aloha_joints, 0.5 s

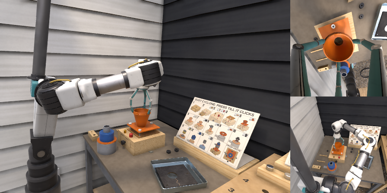R joints 116 26 -99 82 -74 91 13, 588 -38 240, 0 0 -100, -75 -66 0, 105, tips 0 -59 199, 50 30 200, -52 29 199. Torso joints 243. Base. Camera -25 -962 579, 55 81 -22, 83 -56 4
[2.027, 0.460, -1.734, 1.429, -1.293, 1.593, 0.221, 0.60, 0.000, -0.059, 0.199, 0.050, 0.030, 0.200, -0.052, 0.029, 0.199, 0.243, 0.000, 0.000, 0.000]

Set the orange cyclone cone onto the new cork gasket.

[2.017, 0.459, -1.738, 1.431, -1.301, 1.582, 0.224, 0.51, 0.000, -0.045, 0.198, 0.034, 0.020, 0.199, -0.033, 0.017, 0.198, 0.243, 0.000, 0.000, 0.000]
